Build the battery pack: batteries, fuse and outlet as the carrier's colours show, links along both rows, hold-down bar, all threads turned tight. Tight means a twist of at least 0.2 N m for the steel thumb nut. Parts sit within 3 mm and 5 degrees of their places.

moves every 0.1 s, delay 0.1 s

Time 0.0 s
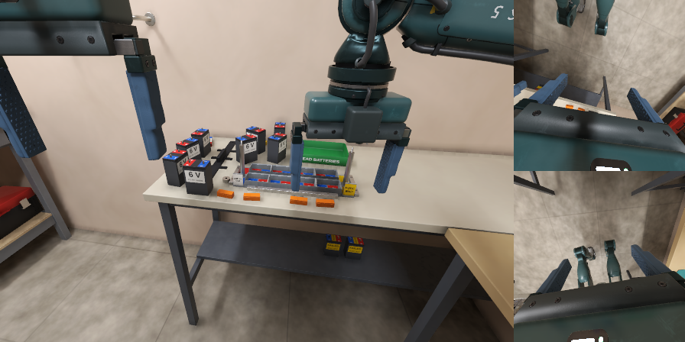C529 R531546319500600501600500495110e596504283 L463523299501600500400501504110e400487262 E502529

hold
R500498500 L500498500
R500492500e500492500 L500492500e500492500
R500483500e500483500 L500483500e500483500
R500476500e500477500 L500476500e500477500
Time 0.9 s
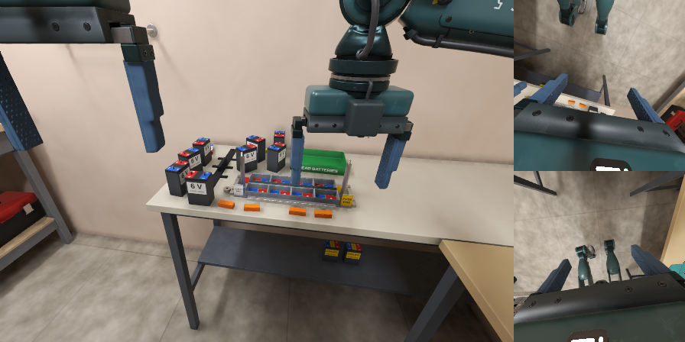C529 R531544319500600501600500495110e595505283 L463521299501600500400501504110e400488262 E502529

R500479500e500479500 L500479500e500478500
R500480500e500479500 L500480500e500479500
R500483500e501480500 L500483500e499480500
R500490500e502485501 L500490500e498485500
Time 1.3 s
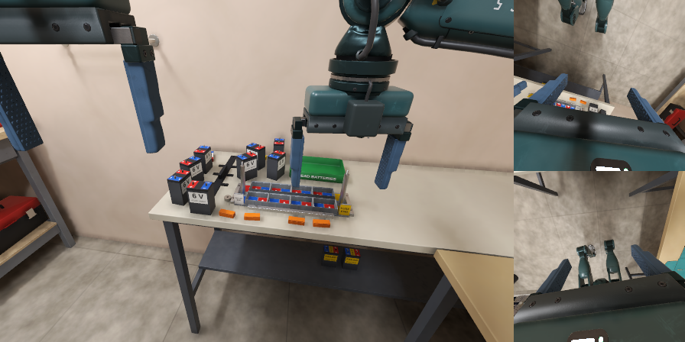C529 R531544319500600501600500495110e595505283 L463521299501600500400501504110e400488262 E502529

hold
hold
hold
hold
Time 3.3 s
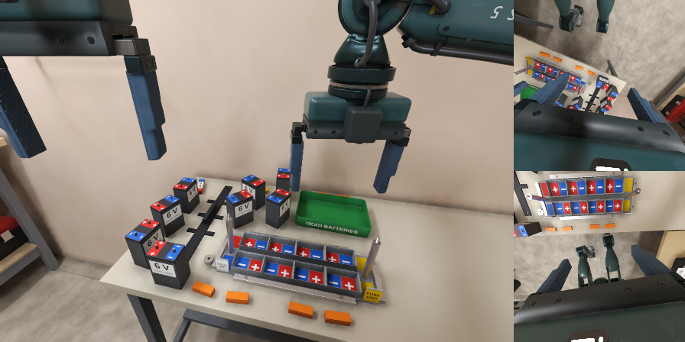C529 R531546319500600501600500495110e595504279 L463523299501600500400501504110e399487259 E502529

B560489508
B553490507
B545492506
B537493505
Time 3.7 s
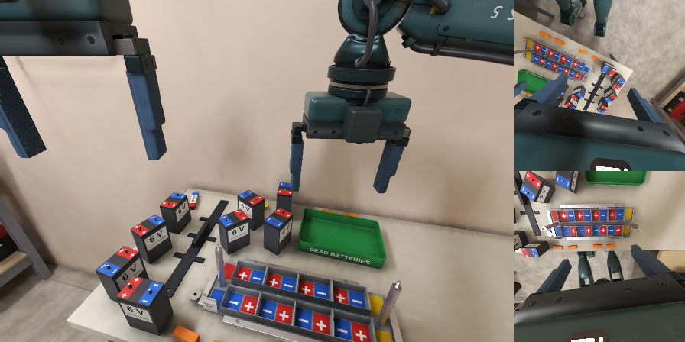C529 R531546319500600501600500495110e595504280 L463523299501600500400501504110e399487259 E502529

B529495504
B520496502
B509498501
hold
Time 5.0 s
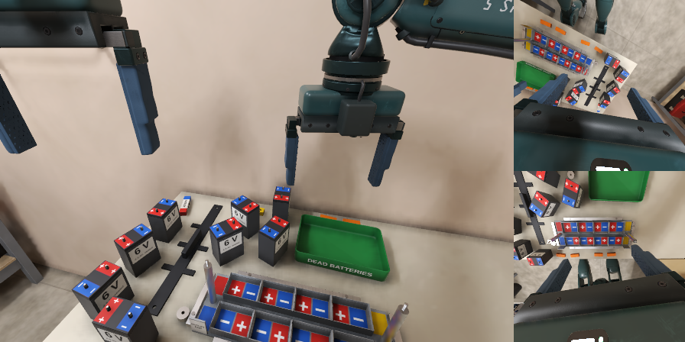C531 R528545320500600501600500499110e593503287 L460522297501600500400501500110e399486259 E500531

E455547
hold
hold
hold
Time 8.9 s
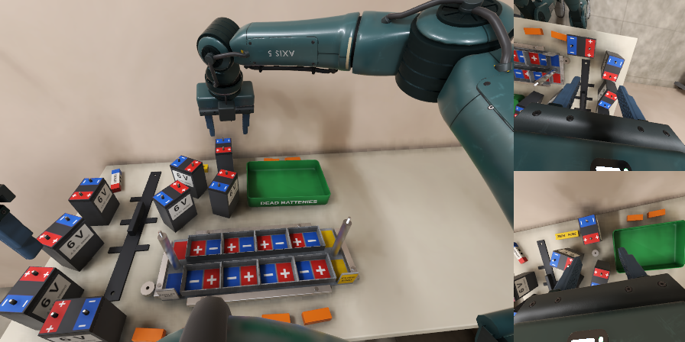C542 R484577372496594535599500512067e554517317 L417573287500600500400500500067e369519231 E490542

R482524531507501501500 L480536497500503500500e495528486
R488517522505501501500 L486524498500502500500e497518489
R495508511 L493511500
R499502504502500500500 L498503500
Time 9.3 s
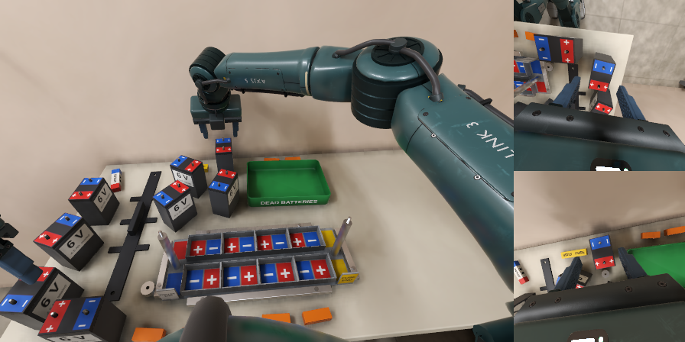C542 R478586384495590543599500511067e542526318 L409587286501600500400501504067e367531225 E490542

R500499501501500500500 L500500500
hold
L500502500
R500500499 L500510500501500501500
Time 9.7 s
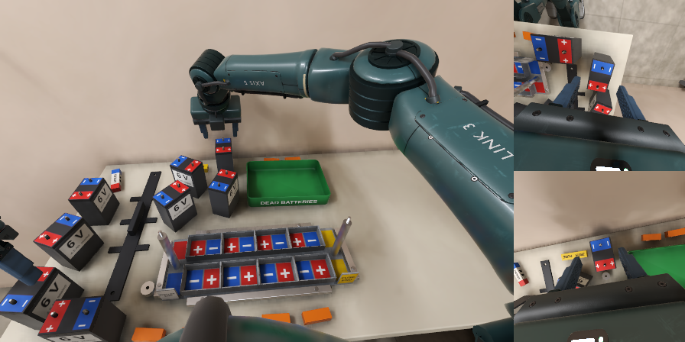C542 R478586384495590543599500511067e541527318 L409587286500600500400500504067e367532224 E490542

L499520499
L499527499
L500530500
L500527500
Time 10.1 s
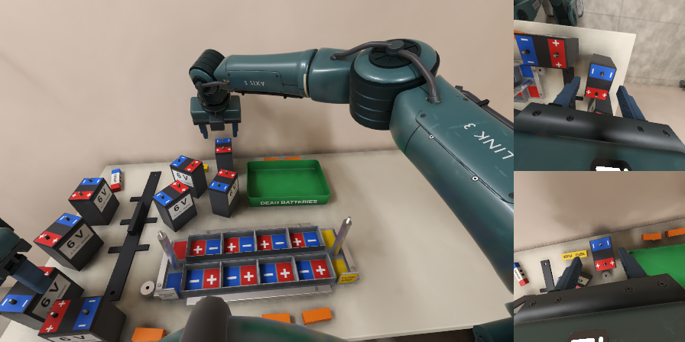C542 R478586384495590544599500511067e541527318 L409596286499600500400499504067e366533224 E490542

L500521500500501500460
L500512500500501500460
L500505501500500500460
L500501501500499500460
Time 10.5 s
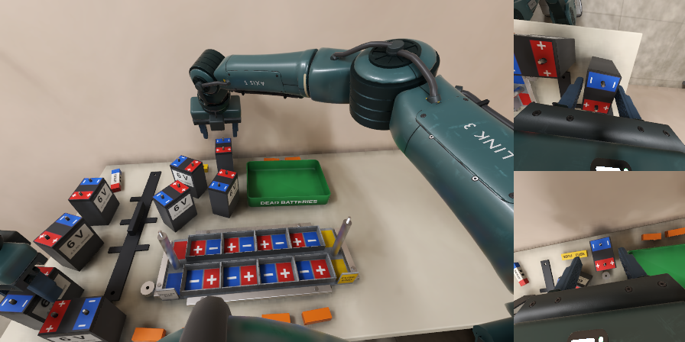C542 R478586384495590543599500511067e541527318 L409603286499600500400499505053e366534226 E490542

L500500500500500500460
L500500500500500500490
L500500500500500500490
L500500500500500500490
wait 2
R501509503 L500486500
R503519505 L500470499
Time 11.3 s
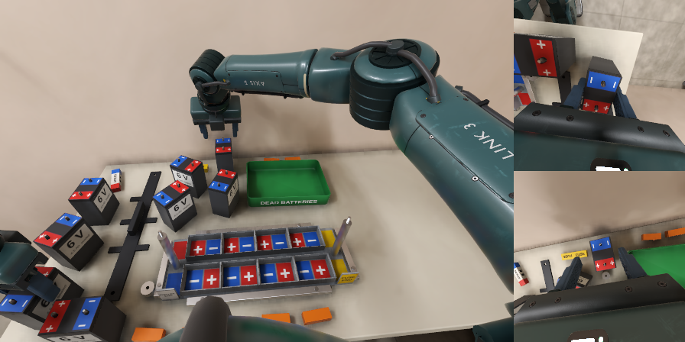C542 R478586384495590543599500511067e541527318 L409604286500600500400500505047e366534226 E490542

R503527504 L500451501
R502527502 L501439500
R501525500 L504438502501497500500
R500519500500500500460 L511446504501492501500
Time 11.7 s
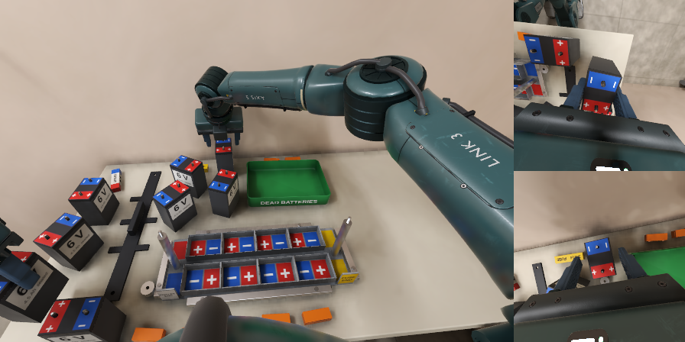C542 R479595386495590543599500511067e541532318 L409587286500600500400500505047e366533224 E490542

R500511500500500500460 L525463512500481501500
R500505500500499500460 L540477519500469500500
R501501500500500500460 L552485525501460500500
R501501500500500500460 L558486527501456500500
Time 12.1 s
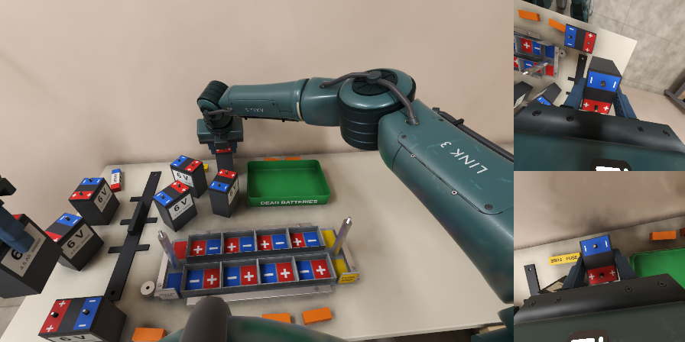C542 R479601386495590543599500512047e540535318 L418571290499600500402499479047e369523235 E490542

R501501500500500501490 L561486529501454500500e533461556
R501501500500500501490 L561486529501453499500e541462552
R501501500500500500490 L561486529501453499500e547464547
L561486529501453500500e552468543
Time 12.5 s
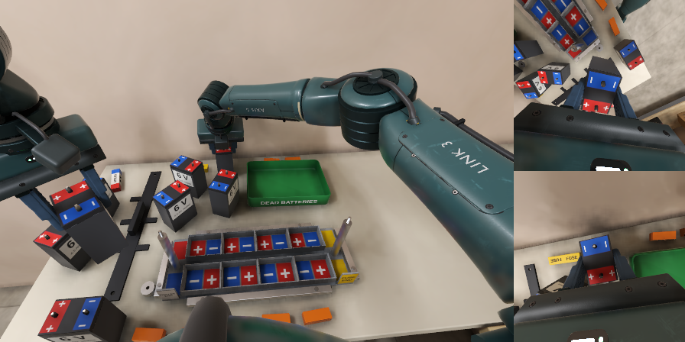C542 R479601386495590543599500512047e540535318 L443566302499600500434499424047e382507258 E490542

L558488527501455500500e553473536
L552492525501460500500e549480529
L537510518501471500500e536492523
L521530512501482500500e522505519
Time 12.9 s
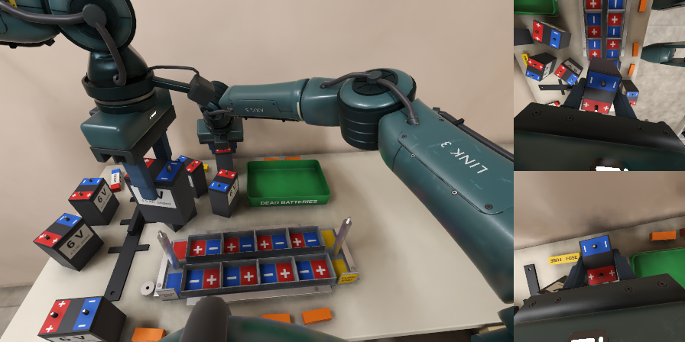C542 R479601386495590543599500512047e540535318 L467562313499600500492499400047e404496274 E490542

L508546506e510514516
L501551503e505518515
L499543501e502516512
L499530500500499500500e501512509
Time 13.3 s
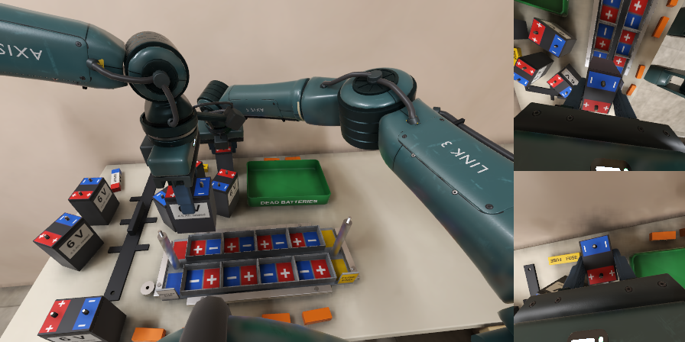C542 R479601386495590543599500512047e540535318 L473579316499600500508500400047e410500281 E490542

L500513500e501506504
L500503500500500500500e500502501
L500497501e500499499
Le499499499
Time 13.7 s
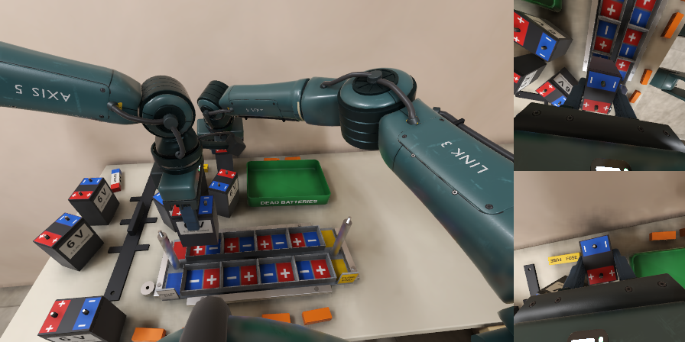C542 R479601386495590543599500512047e540535318 L472588316499600500508500400047e411504284 E490542

hold
hold
L500506501500500499500
L499514502
L499518501
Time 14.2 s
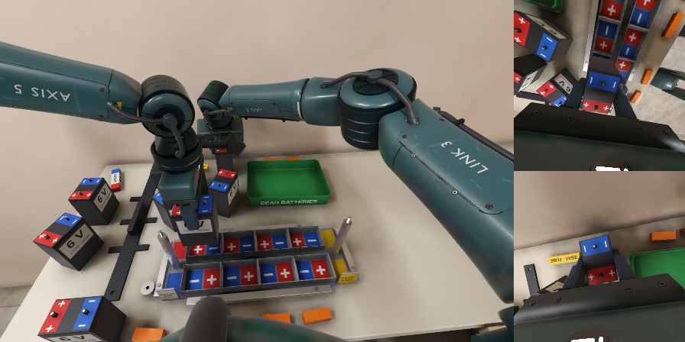C542 R479601386495590543599500512047e540535318 L472589316500600500508500400047e411505284 E490542

L500517501
L501517500
L500516500
L500514500e504505504
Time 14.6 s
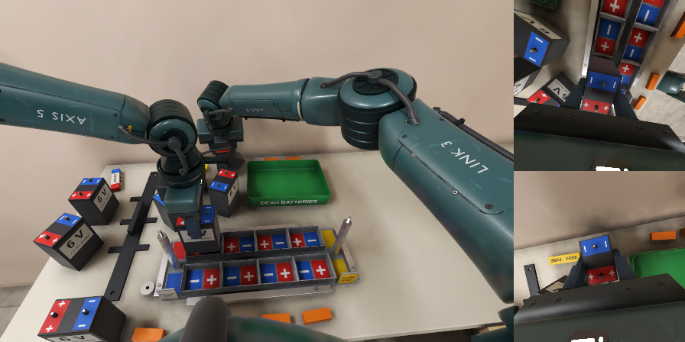C542 R479601386495590543599500512047e540535318 L472597316500600500508500400047e411509287 E490542

L500513500e504504504
Le502502502
L500500500
hold
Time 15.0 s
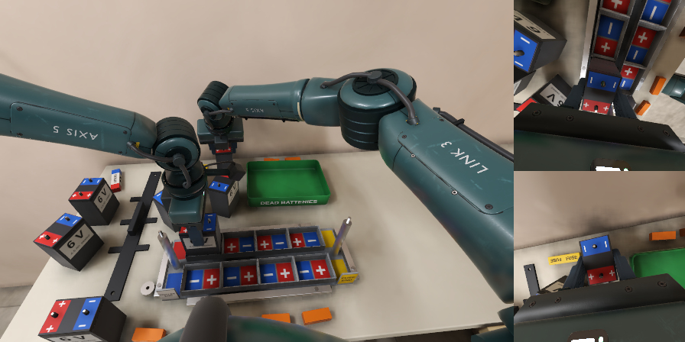C542 R479601386495590543599500512047e540535318 L472603316500600500508500400047e412511288 E490542

hold
L500501500500500500510
hold
hold
L500497500
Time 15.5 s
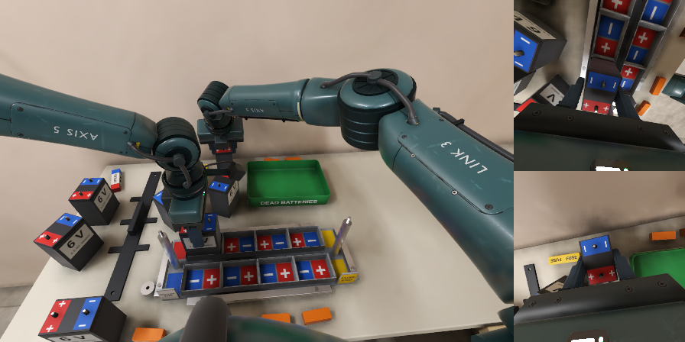C542 R479601386495590543599500512047e540535318 L472603316500600500508500400057e412511288 E490542

L500487499
R500499500 L500475500
R500488500 L498462500
R501474500 L493454501500498500510e490478483
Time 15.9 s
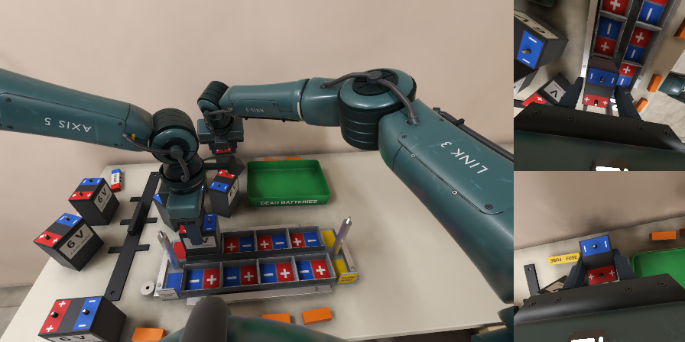C542 R479601386495590543599500512047e540535318 L472597316500600500508500400057e411509287 E490542

R500452501 L479457505500491500500e483480478
R499438499 L464469509500484500500e476489477
R500434498501501500500 L452485513500479500500e472498478
R504435495501504500500 L447495518500474500500e474503482
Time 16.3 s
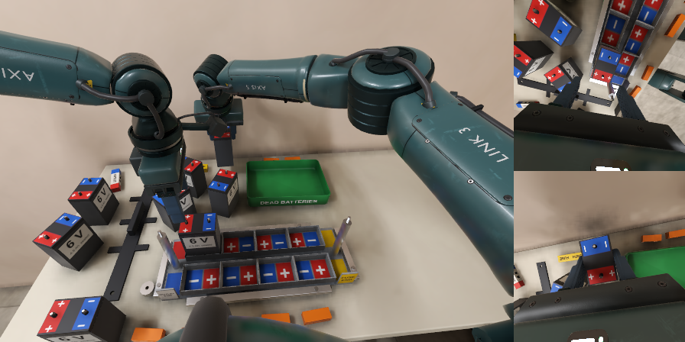C542 R479586385495590543599500512047e541527318 L464581318500600501520500402067e404502278 E490542

R517449482501514500500 L452500526500468500500e484505490
R530465468501525500500e525464493 L461501532499464500500e495505499
R539489458500532500500e530470493 L477507531499467500500
R542506453500535500500e529479494 L490514526500473501500
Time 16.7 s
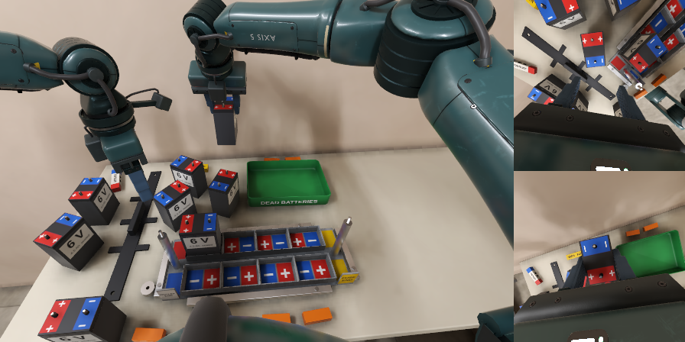C542 R485565378504590544600500493047e547513315 L444580329501600500560499420067e397503274 E490542

R543518451499536500500e526487496 L498519517501483501500e506513513
R544519450499537500500e523491496 L500519508e499517509
R543519449500537499500e522493496 L501513502501498500500e497512505
R542519449500537499500e521496497
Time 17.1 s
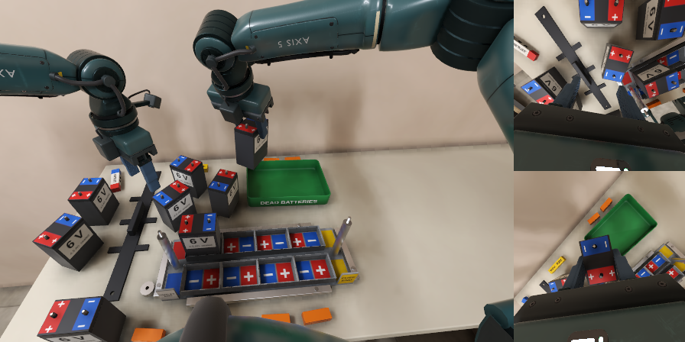C542 R502571359523590536584501445047e558507313 L441587336500600500579500439067e399508278 E490542

R542519450500537500500e522497497
R541519450500536500500e523499497
R538518451500535500500e523501496
R534515455499532500500e522502496
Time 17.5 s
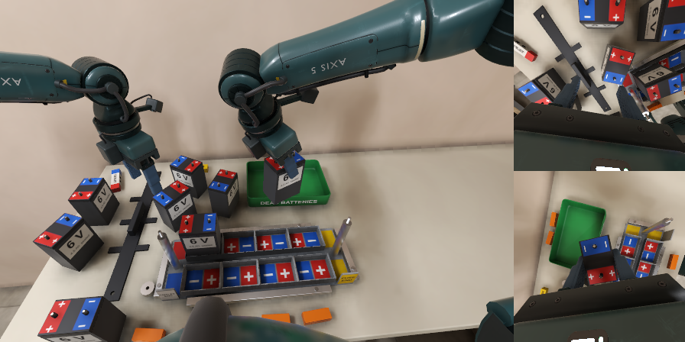C542 R519579338537591520546501411047e568506311 L442588336500600500580500439067e399510279 E490542

R526512465499525499500e518502497
R518508476500517499500e512501498
R509504487500509500500e506500498
hold
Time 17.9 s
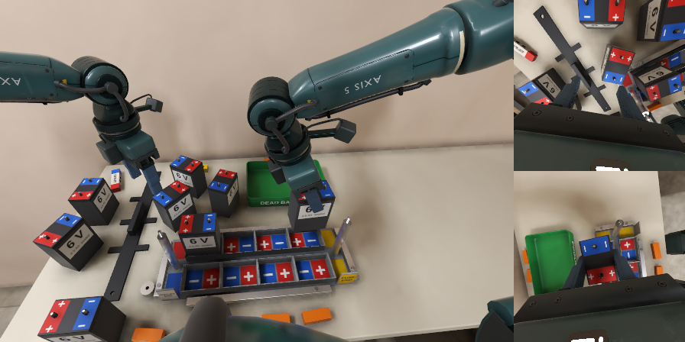C542 R530585323542591505511501401047e575507310 L442588336500600500579500439067e399510279 E490542

hold
hold
R498506498500500499500 L507498501
R497514496500501499500 L514497502
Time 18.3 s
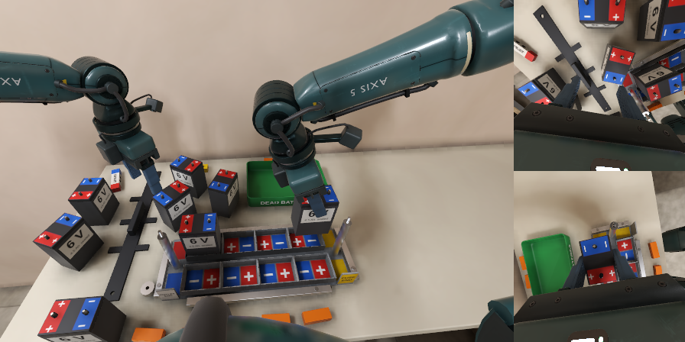C542 R531586322542591504508501400047e576506310 L442588336500600500579500439067e399510279 E490542

R498518497 L518499502
R499517499 L518500502
R499517500 L518501502499500500500
R500517499 L516501502
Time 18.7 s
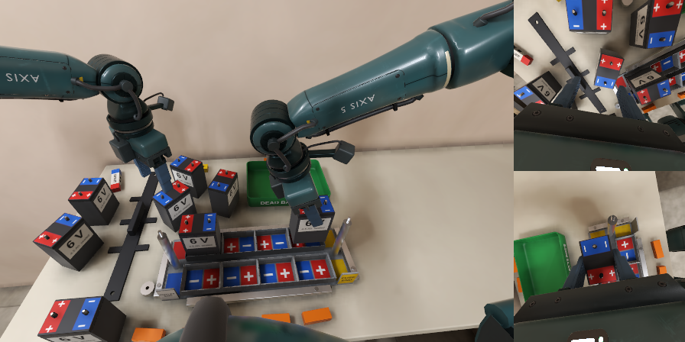C542 R531593321542591504507501400047e574510312 L448587337500600500579500439067e403509282 E490542

R500515499 L510500502
R499512499
R499506499
hold
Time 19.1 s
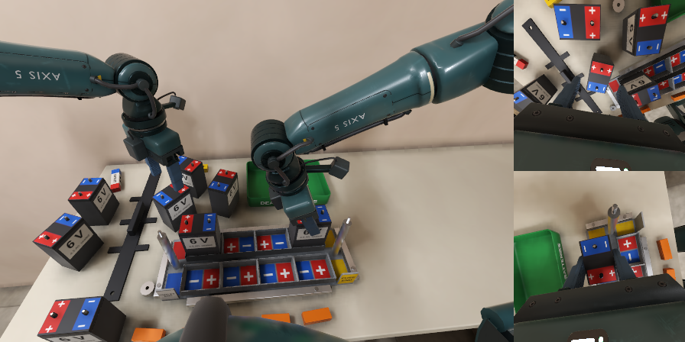C542 R531600321542590504507501400047e572514314 L453587338500600499579500439067e406510284 E490542

hold
R500501500500500500510 L499511499501501500500
L499521499
R500500500500500499500 L499529499
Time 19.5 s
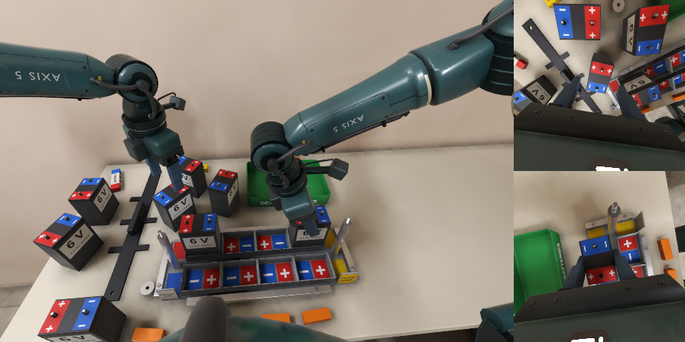C542 R531600322543590504508501400052e572514314 L453589338500600500579500439067e406510284 E490542

R500496500 L500529501
R500486500 L500526500
R500474502500498501500 L500520500500500500460
R499461510500491503500 L500512500500500500460
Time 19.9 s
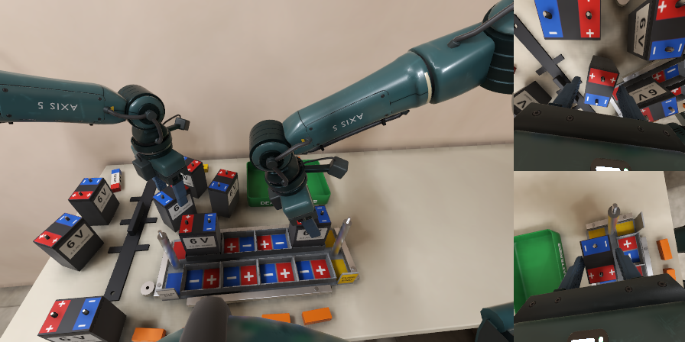C542 R531598322543590504508501400057e572513314 L452601338500600500579500438067e406516287 E490542

R498456520498483506510e520481486 L500505500500500500460
R496468533496472510500e526491488 L500501500500500500460
R494487543494462514500e529507493 L500500500500500500460
R493502547491457515500e526519498 L500500500500500500490
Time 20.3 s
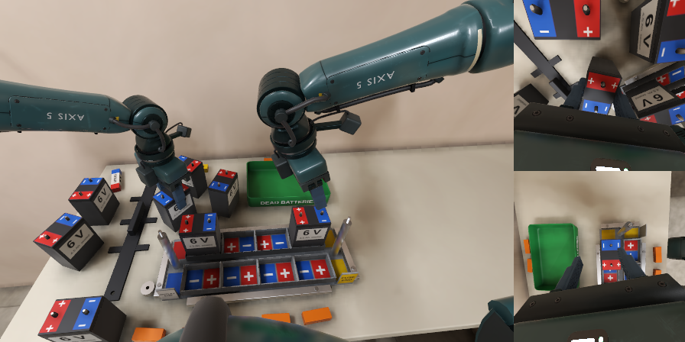C542 R530583329534594511531500405067e580507309 L452604338500600500579500439047e406517288 E490542

R493508546490456513500e517524502 L500500500500500500490
R493510543489458511500e507524506 L500500500500500500490
R495509538489461509500
R496507529490470506500
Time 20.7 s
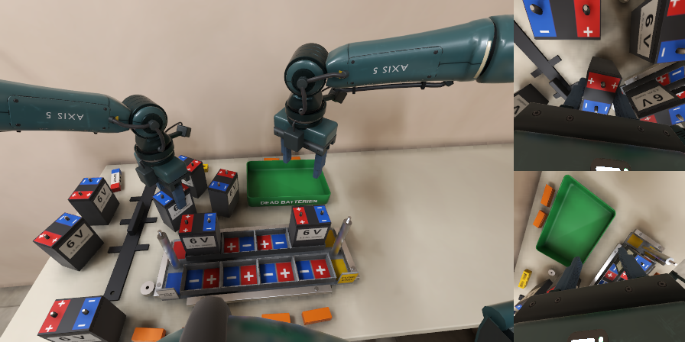C542 R527584346511599511575499434067e588515309 L452604338500600500579500439047e406517287 E490542

R497505519493479504500
R498503509497489502500
R500501503
hold
